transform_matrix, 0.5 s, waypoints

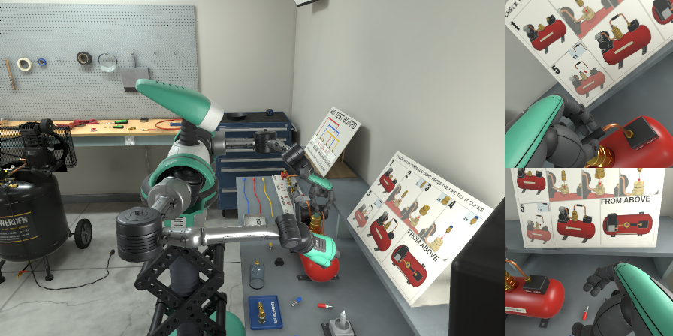R 412 -361 255, 0 65 -76, 98 -14 -11, 48, tips 15 15 124, 23 78 125, 6 78 125, -10 40 66, -22 39 60. L 484 -133 271, 0 0 -100, -100 -1 0, 11, tips 15 -37 122, 23 -62 124, 6 -63 124, -10 -40 65, -21 -39 59. Base. Camera 184 -1119 818, 6 93 -37, 100 -6 0
right matrix: 0.179 0.984 0.004 0.412 0.751 -0.139 0.645 -0.361 0.635 -0.113 -0.764 0.255; gripper: 0.048; thumb: 0.015 0.015 0.124; index: 0.023 0.078 0.125; middle: 0.006 0.078 0.125; ring: -0.010 0.040 0.066; little: -0.022 0.039 0.060
left matrix: 0.008 -1.000 0.000 0.484 -1.000 -0.008 0.003 -0.133 -0.003 0.000 -1.000 0.271; gripper: 0.011; thumb: 0.015 -0.037 0.122; index: 0.023 -0.062 0.124; middle: 0.006 -0.063 0.124; ring: -0.010 -0.040 0.065; little: -0.021 -0.039 0.059
base: 0.000 0.000 0.000

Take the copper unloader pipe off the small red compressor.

right matrix: 0.179 0.984 0.003 0.414 0.751 -0.139 0.645 -0.361 0.635 -0.113 -0.764 0.255; thumb: 0.015 0.016 0.124; index: 0.024 0.078 0.125; middle: 0.006 0.079 0.125; little: -0.021 0.039 0.060
left matrix: 0.009 -1.000 -0.002 0.485 -1.000 -0.009 0.003 -0.133 -0.003 0.002 -1.000 0.270; gripper: 0.015; thumb: 0.015 -0.030 0.125; index: 0.024 -0.060 0.125; middle: 0.006 -0.060 0.125; ring: -0.010 -0.040 0.066; little: -0.021 -0.040 0.059
